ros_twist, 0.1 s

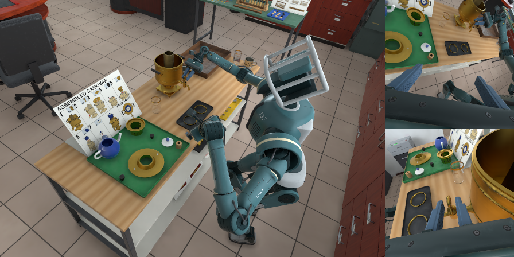R 561 -405 167, 38 75 -53, 89 -45 0, 24. L 373 171 342, 28 -69 -66, -69 -62 36, 110. Base. Camera 306 875 1056, 9 -69 -72, -98 -21 7

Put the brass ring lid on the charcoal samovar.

right_twist: {linear: {x: -0.018, y: -0.036, z: 0.050}, angular: {x: 0.00, y: 0.00, z: 0.00}}
right_gripper: {position: 0.024}
left_twist: {linear: {x: 0.000, y: 0.000, z: 0.000}, angular: {x: 0.00, y: 0.00, z: 0.00}}
left_gripper: {position: 0.110}
cmd_vel: {linear: {x: 0.000, y: 0.000}, angular: {z: 0.00}}
